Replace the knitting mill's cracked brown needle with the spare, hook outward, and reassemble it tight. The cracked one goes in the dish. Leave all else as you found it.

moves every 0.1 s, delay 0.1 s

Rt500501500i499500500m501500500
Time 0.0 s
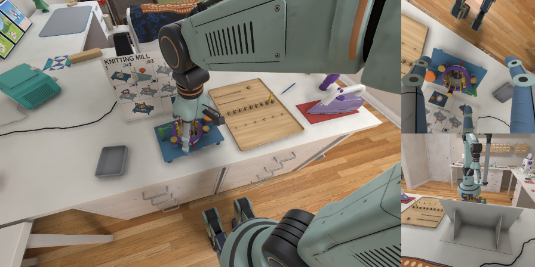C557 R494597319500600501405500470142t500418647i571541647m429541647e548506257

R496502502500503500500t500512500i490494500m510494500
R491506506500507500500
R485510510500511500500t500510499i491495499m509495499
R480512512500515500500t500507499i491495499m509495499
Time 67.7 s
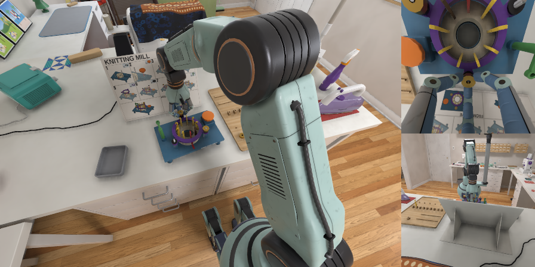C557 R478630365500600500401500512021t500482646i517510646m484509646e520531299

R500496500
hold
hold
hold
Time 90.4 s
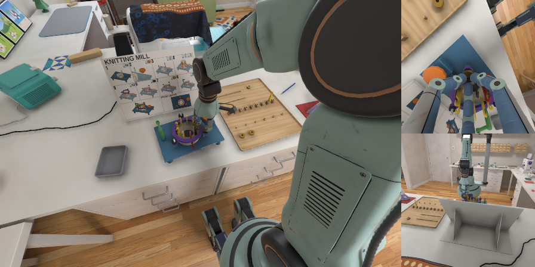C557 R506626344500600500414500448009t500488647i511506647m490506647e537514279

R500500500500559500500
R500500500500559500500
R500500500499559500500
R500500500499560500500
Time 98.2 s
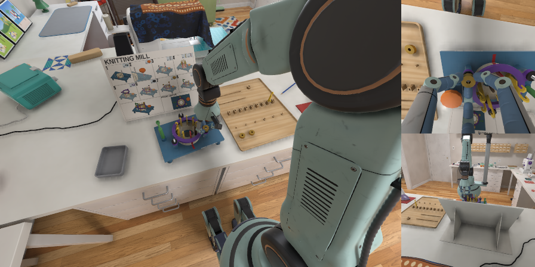C557 R506630344500600500401500511021t500482647i517510646m484510647e536515281

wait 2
R500498500
R500496500
hold
R500498500
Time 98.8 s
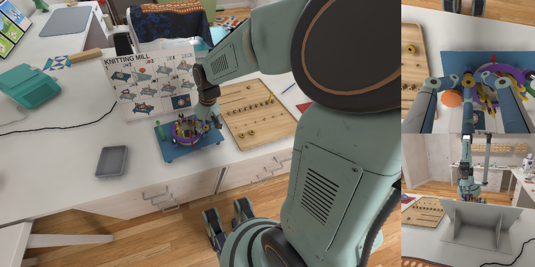C557 R506629344500600500401500511021t500482647i517510646m484509647e536515281

hold
hold
R500488500
R502477501500501500500
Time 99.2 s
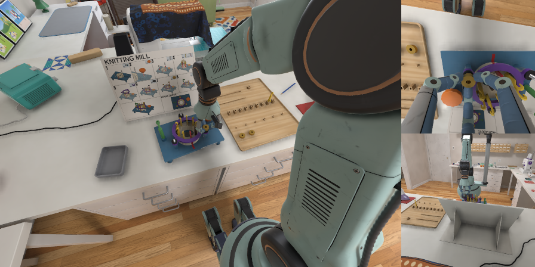C557 R506628344500600500401500511021t500482647i517510646m484509647e536514280

R514478503499509500500
R529487506499518500500
R541501510500525500500
R548514511500530499500
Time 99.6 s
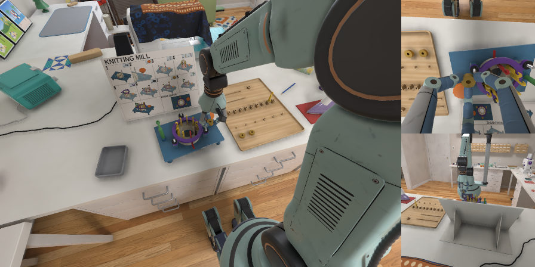C557 R517621347499600500406499535021t500482647i517510646m484509647e540512277

R551519511500532499500
R552520512500533499500
R552520512500533499500
R551520511500532499500
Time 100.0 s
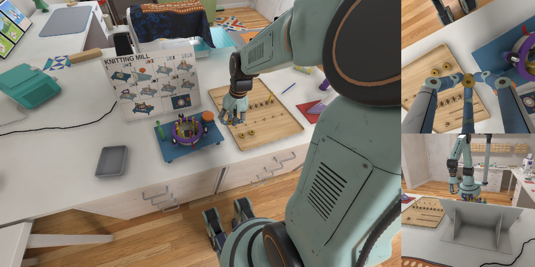C557 R537629351500600500430500571021t500482647i517510646m484509647e544515283

R551520511500532499500
R551519512500532499500
R550519511500531499500i488491493
R548519511501529499500
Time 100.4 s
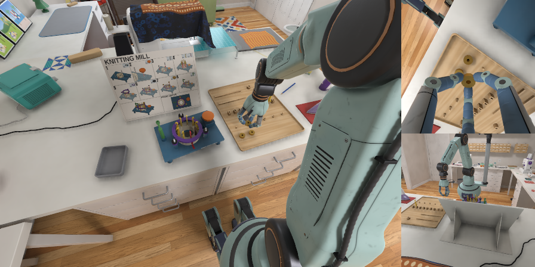C557 R559637356499600499471501596021t500482647i517510646m484509647e550519292

R541520509501526499500
R532520507500521499500
R520523505500512499500
R508523502500504500500
